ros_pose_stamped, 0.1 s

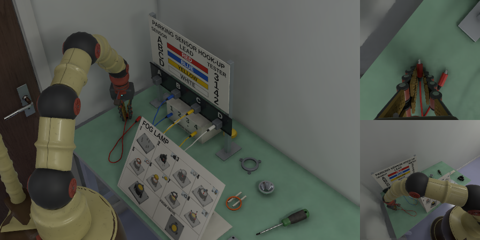R 566 468 22, 7 7 -99, 70 -72 -1, 11. Camera -228 -933 1496, 44 57 -69, 77 -64 -4
pose: {position: {x: 0.5657, y: 0.4678, z: 0.0215}, orientation: {x: -0.925, y: -0.376, z: -0.046, w: 0.021}}
gripper: {position: 0.0113}

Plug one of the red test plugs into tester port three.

pose: {position: {x: 0.5639, y: 0.4622, z: 0.0564}, orientation: {x: -0.929, y: -0.365, z: -0.059, w: 0.024}}
gripper: {position: 0.0003}
